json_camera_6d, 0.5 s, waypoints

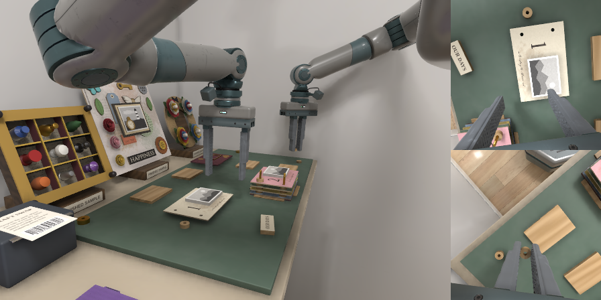R 259 -9 1025, -3 97 22, -94 5 -35, 19. L -1 56 695, -3 98 22, -94 -10 34, 77. Base. Camera 295, 3 -98 -22
{"right": {"position": [0.259, -0.009, 1.025], "rotation": [0.351, 0.220, -0.910, -0.936, 0.052, -0.348], "gripper": 0.019}, "left": {"position": [-0.001, 0.056, 0.695], "rotation": [-0.353, 0.197, -0.915, -0.935, -0.103, 0.339], "gripper": 0.077}, "base": [0.000, 0.000, 0.000]}

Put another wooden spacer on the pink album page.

{"right": {"position": [0.220, 0.002, 0.907], "rotation": [0.963, 0.086, -0.254, -0.267, 0.206, -0.942], "gripper": 0.013}, "left": {"position": [-0.062, 0.092, 0.670], "rotation": [-0.362, 0.194, -0.912, -0.932, -0.104, 0.347], "gripper": 0.077}, "base": [0.000, 0.000, 0.000]}
